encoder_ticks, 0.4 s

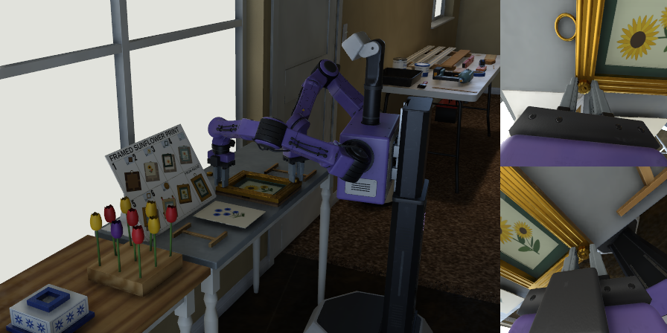R joints 133 12 66 120 104 73 -69, 315 20 47, 0 0 -100, -66 -75 0, 24. L joints 119 29 56 83 91 91 -89, 567 159 45, 0 0 -100, -96 27 0, 24. Torso joints 571. Base. Camera -248 2170 881, 31 -89 -34, -94 -33 0
3567,2190,2804,3413,3235,2883,1258,24,3401,2376,2686,2996,3083,3080,1032,24,571,0,0,2048

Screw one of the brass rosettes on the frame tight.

3616,2164,2766,3412,3307,2831,1876,13,3399,2380,2691,3000,3078,3080,406,12,571,0,0,2048
